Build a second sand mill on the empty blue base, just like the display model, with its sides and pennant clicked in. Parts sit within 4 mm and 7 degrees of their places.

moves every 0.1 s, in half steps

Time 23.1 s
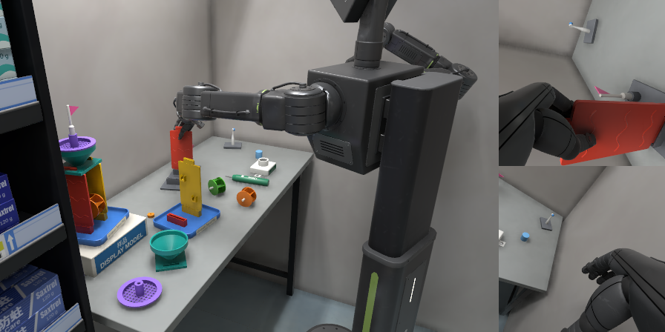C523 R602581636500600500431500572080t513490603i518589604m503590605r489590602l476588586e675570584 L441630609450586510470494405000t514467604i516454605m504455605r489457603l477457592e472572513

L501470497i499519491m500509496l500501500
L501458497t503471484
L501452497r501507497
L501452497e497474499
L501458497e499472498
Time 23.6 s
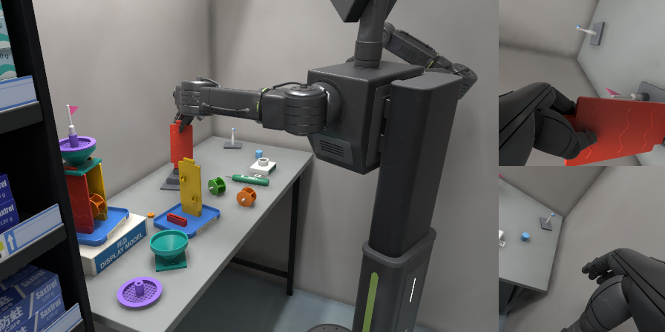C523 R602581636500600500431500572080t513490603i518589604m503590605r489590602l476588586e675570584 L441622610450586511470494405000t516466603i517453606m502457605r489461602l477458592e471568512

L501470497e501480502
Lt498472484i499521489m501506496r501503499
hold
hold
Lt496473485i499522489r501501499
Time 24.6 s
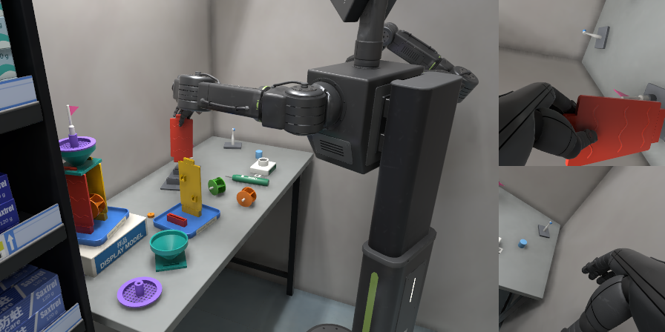C523 R601579635494600506428491569080t513490603i518589604m503590605r489590602l476588586e676572583 L441616610450586513467495406000t517466603i518452606m502457604r490461601l477458592e470564511

R492482473528480530500e516558456 L504442494500520500500
R489492470527478533500e511568454 L505440492500524500500t494474485r500502499
R488500468527478535500e508580446 L505440492502526499500
R487506469526478535500e500584447 L507442491502526499500
R486510467524478538500e492590443 L509442490502526499500
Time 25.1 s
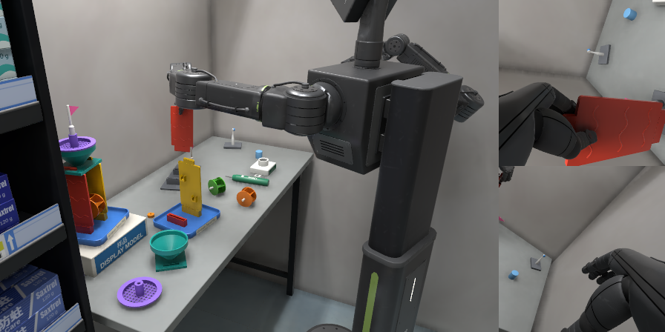C523 R598578630470593522424463553080t513490603i518589604m503590605r489590602l476588586e678586573 L443604609453586521452495412000t516466603i518453606m502457604r490460601l477458592e469562509

R486510467524478538500 L513444489502526499500t493474486r500503498
R487510469522478539500 L518446485502526499500
R487510469522478539500 L522452484500526500500
R487510471521478539500 L523460481500524500500
R487512471518480538500 L524470483500520500500
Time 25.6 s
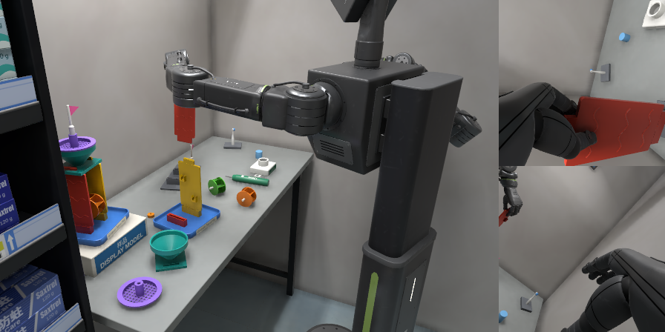C523 R594580625442577529431436534080t513490603i518589604m503590605r489590602l476588586e675603561 L446595607458586530437496422000t515466604i518453606m502456604r489460601l477458592e468559506

R489510474515482535500 L522480484499516498500t493473485r501504498
R489510476512486528500 L519486487499512498500
R491506480507490519500 L513492489499508498500
R495504487503494509500
R497500492 L504498494
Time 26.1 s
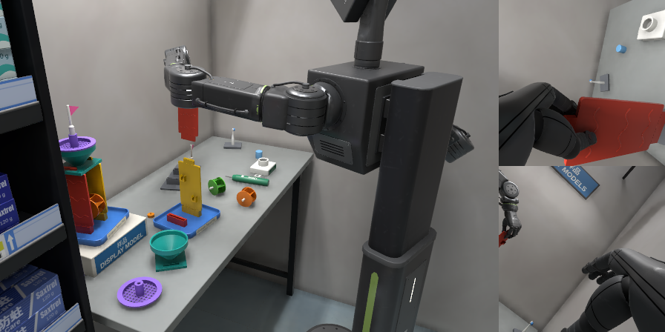C523 R592581621429565528440424524080t513490603i518589604m503590605r489590602l476588586e668614554 L449593605461586532432496427000t515466604i518453606m502456604r489460601l477458592e467559504

Lt492473485r502505498
hold
hold
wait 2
R500498494
R502496493
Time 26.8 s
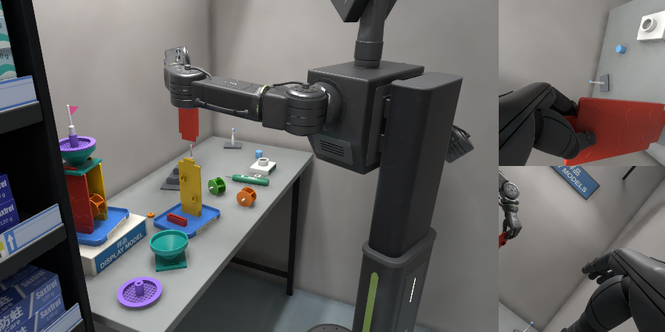C523 R592581621429565528440424524080t513490603i518589604m503590605r489590602l476588586e668614554 L450593605461586532432496427000t515467604i518453606m502456604r490459602l477458592e466559504

hold
hold
hold
hold
B500499503
B500497511
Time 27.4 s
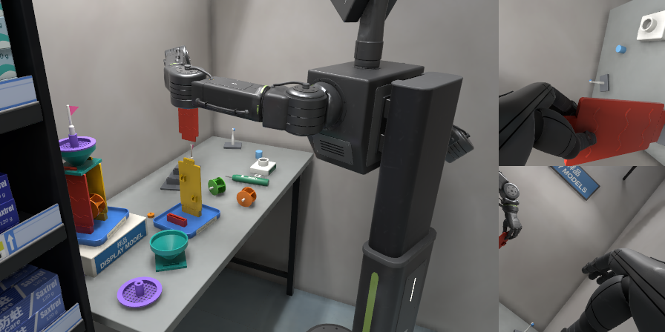C523 R591581621429565527440424523080t513490603i518589604m503590605r489590602l476588586e668614554 L449593604461586532432496427000t515467604i518453606m502456604r490459602l477458592e467559504

B500493522
B500488535
B501484546
B501482556
B502479564
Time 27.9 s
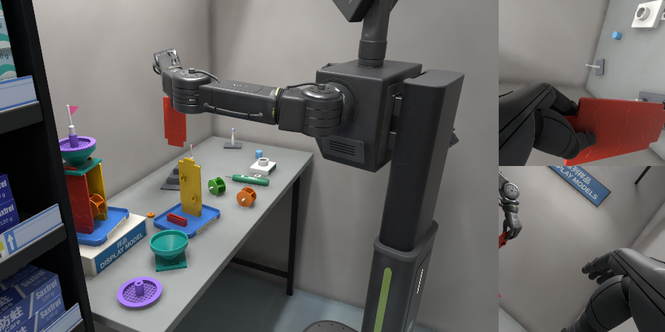C523 R577581626425565516437424514080t513490603i518589604m503590605r489590602l476588586e663614570 L438593588456586526444496417000t515467604i518453606m502456604r490459602l477458592e470559492

B502477571
B502475576
B502474580
B502474582
B502474581
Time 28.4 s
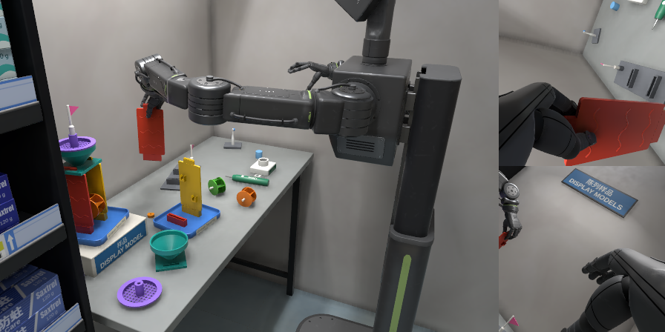C523 R548581629424565494435424496080t513490603i518589604m503590605r489590602l476588586e647614598 L426593553451586512470496405000t515467604i518453606m502456604r490459602l477458592e483559471

B502475578
B502476573
B501478567
B501481559
B501484550
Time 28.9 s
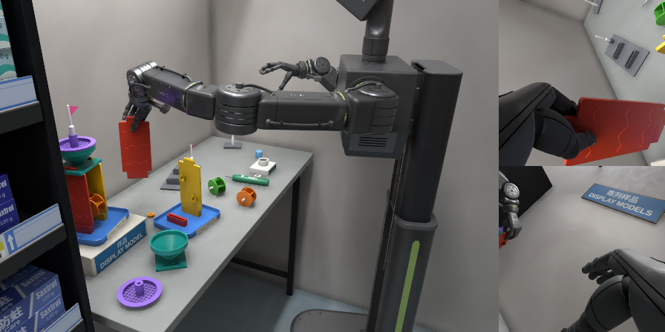C523 R523581624428565476438424480080t513490603i518589604m503590605r489590602l476588586e626614620 L423593521449586500494496400000t515467604i518453606m502456604r490459602l477458592e500559455

B501487540
B500491528
B500495516
hold
hold
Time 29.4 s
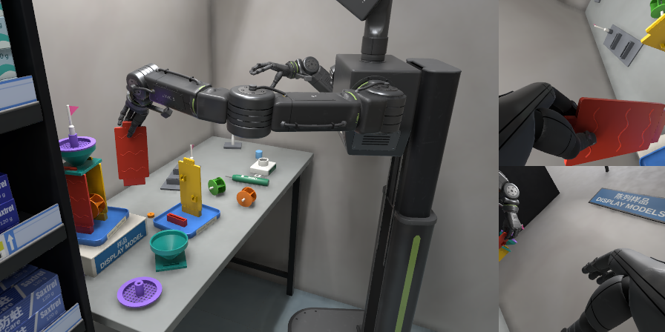C523 R516581622430565471440424476080t513490603i518589604m503590605r489590602l476588586e617614626 L424593512449586496501496400000t515467604i518453606m502456604r490459602l477458592e506559450

hold
hold
Li498522488m502507497r501505497
hold
hold
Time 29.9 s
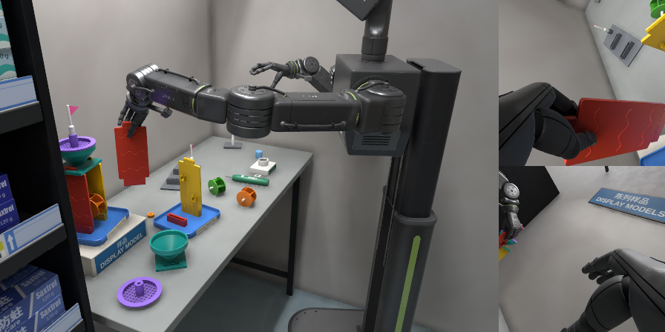C523 R516581622430565471440424476080t513490603i518589604m503590605r489590602l476588586e617614626 L424593512449586496501496400000t515467604i518454605m504456605r491459602l477458592e506559450

L522498501500512500500m500505498r500505497
L540496505500524500500
L561496510500536500500
L574496511498544501500
L579496514498548501500
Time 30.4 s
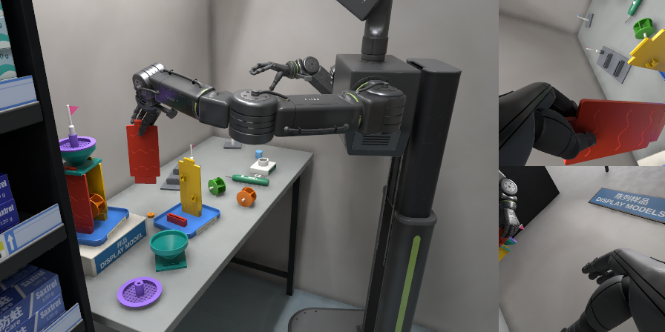C523 R516581622430565471440424476080t513490603i518589604m503590605r489590602l476588586e617614626 L433592514449586505482495402000t514467604i518454605m503456605r489459602l477458592e507560446

L581500513497550499500
L578512515499550498500e507516483
L568528512499552498500e505522490
L555548510499552498500e499532503
L540562505497552499500e493536515
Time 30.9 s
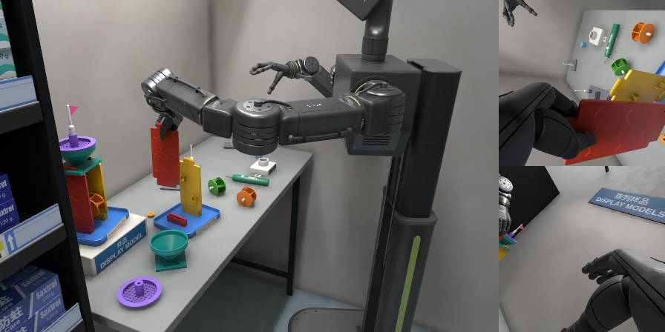C523 R516581622430565471440424476080t513490603i518589604m503590605r489590602l476588586e617614626 L447597517454586522449494414000t514467604i518454605m503456605r489459602l477458592e509564442

L527572503497550499500
L517576500497550499500
L511578500499550496500e483528548
L508578497497546497500e484516550
L503570497497536499500e487506545
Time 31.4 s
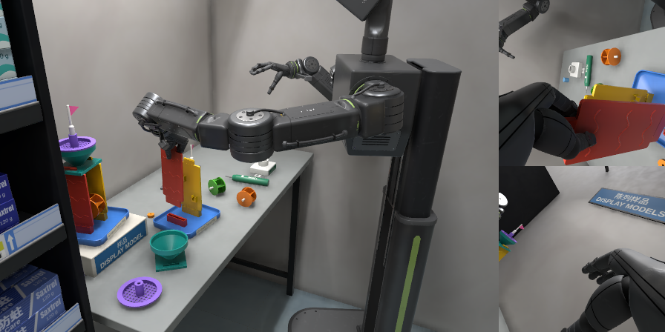C523 R516581622430565471440424476080t513490603i518589604m503590605r489590602l476588586e617614626 L450613518465587534423494437000t514467604i518454605m503456605r489458602l477458592e507571449

L503558497498526501500e489506536
L503538497500516500500
L503520497
hold
hold
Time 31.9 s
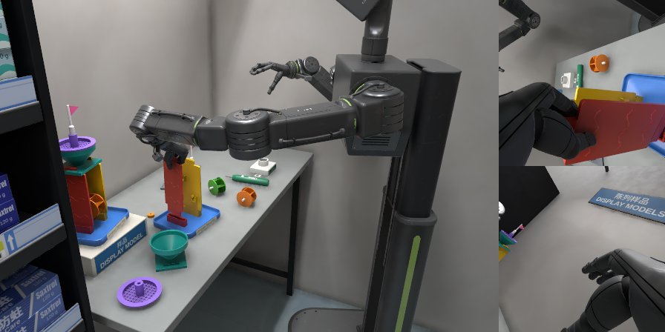C523 R516581622430565471440424476080t513490603i518589604m503590605r489590602l476588586e617614626 L450620518469587537417494444000t514467604i518454605m503456605r489458602l477458592e506572454

hold
L504498499500490500500
L504498501502482499500
L504498501502474499500
L504498501504472499500i498521489m501506497r502507496
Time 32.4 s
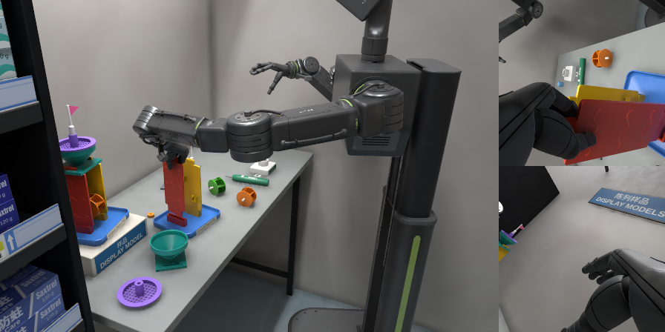C523 R516581622430565471440424476080t513490603i518589604m503590605r489590602l476588586e617614626 L450620518466587535423495437000t514467604i518454605m503456605r489458602l477458592e506572451

L506498498504474499500
L506498500504480499500
Lm500505498r501506497
L504498499502494499500
L501498497
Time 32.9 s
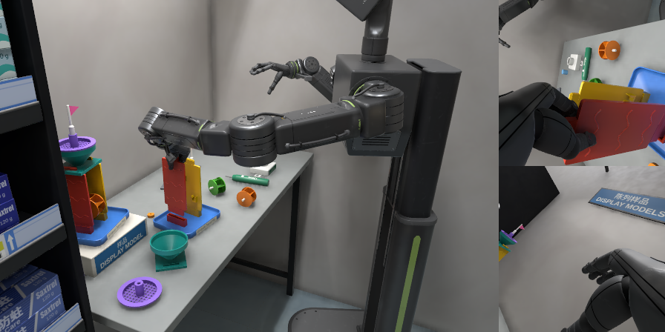C523 R516581622430565471440424476080t513490603i518589604m503590605r489590602l476588586e617614626 L450620518463587532430497428000t514467604i518454605m504456605r490458602l477458592e508573447

hold
hold
hold
L504508499
L504518499
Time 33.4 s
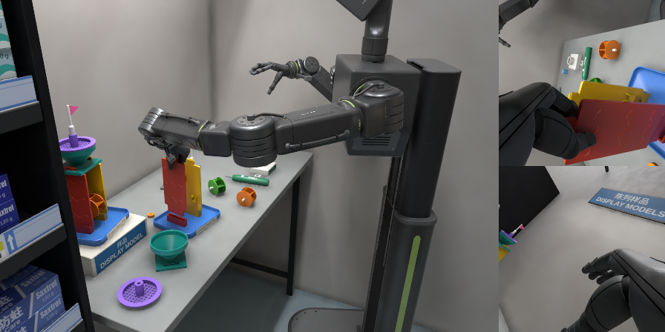C523 R516581622430565471440424476080t513490603i518589604m503590605r489590602l476588586e617614626 L450620518463587532431497428000t514467604i518454605m504456606r490458602l477458592e508573446

L504528499
L501530497
L501532497
L501528497
L504520499
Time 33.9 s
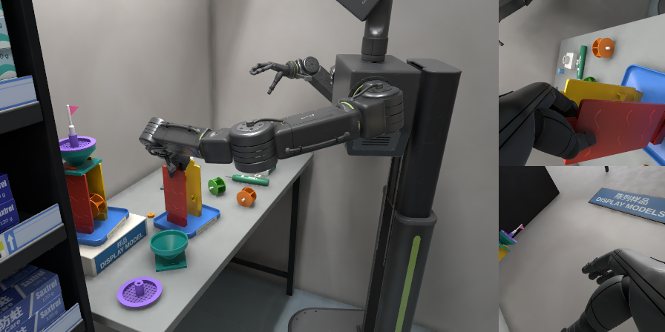C523 R516581622430565471440424476080t513490603i518589604m503590605r489590602l476588586e617614626 L450627518463587532431497428000t514467604i518454605m504456605r490458602l477458592e508576447

L504510499
hold
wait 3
Lm500506497r500506497
L502496499
hold
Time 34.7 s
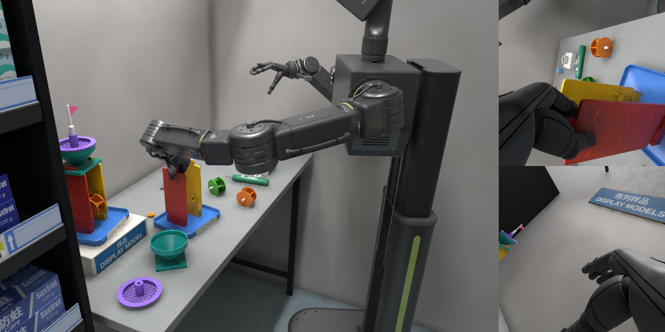C523 R516581622430565471440424476080t513490603i518589604m503590605r489590602l476588586e617614626 L450628518463587532431497428000t514467604i518454605m503456605r489459602l477458592e508577447

hold
L502498499
hold
Lm501507496r502507497
hold
L502502499
L502506499m501506497r502507496
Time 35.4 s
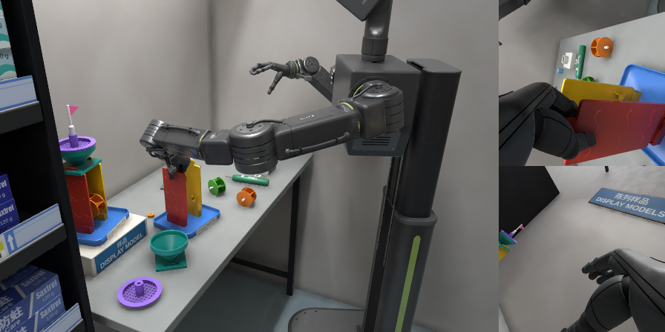C523 R516581622430565471440424476080t513490603i518589604m503590605r489590602l476588586e617614626 L450628518463587532431497428000t514467604i518454605m503456605r489459602l477458592e508577448

L501512497
L501514497
L501518497m500505498
L501522497e498504507
L499524498
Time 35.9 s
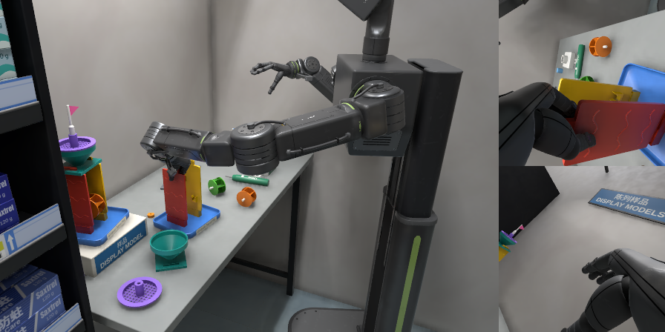C523 R517580622429565471440424476080t513490603i518589604m503590605r489590602l476588586e617614626 L450629518462587533431497428000t513468604i518454605m504456605r489459602l477458592e508578448

hold
Lt504470483i499518491m500508495r501504499
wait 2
L500510500
L503502501500500500500t503477489i501514494m500506497r501504498
L503500501t501492497i501505498m500502499r500501499
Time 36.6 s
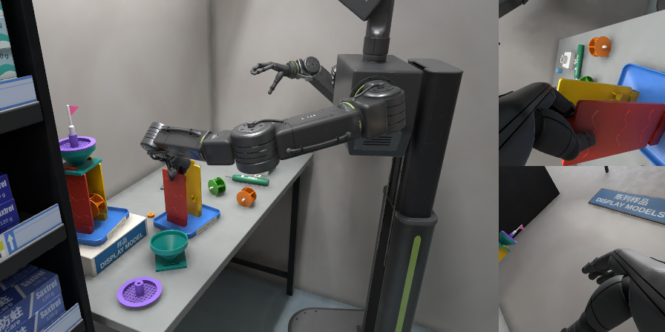C523 R516581622429565471440424476080t513490603i518589604m503590605r489590602l476588586e617614626 L450629518462587532431497428000t514467604i516454605m503456605r489459602l477458592e508577448

Lt499500500i499500500m500499500r500499500l500499500
Lt499501500i498499500r500498500l500498500
Lt499501500i499498500m500498500r500498500l500497500
Lt500501500i500497500m500497500r500497500l500497500
Lt500505500i500494500m500493500r500493500l500495500
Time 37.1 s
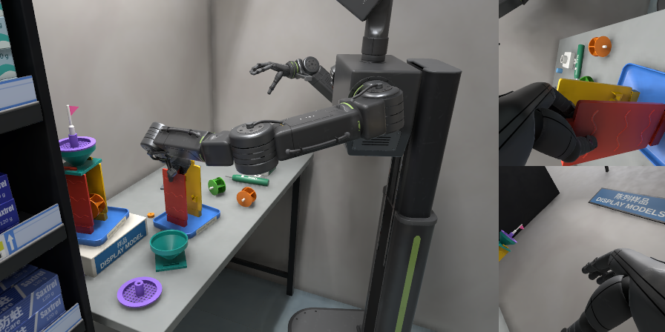C523 R516581622430565471440424476080t513490603i518589604m503590605r489590602l476588586e617614626 L450629518462587532431497428006t514471604i515452605m503454605r489456602l477455592e508577448

Lt499508500i501493500m500491500r500487500l500489500
Lr501489500l500491500
Lt499503500i502497500r501494500
Ll500496500
hold
hold
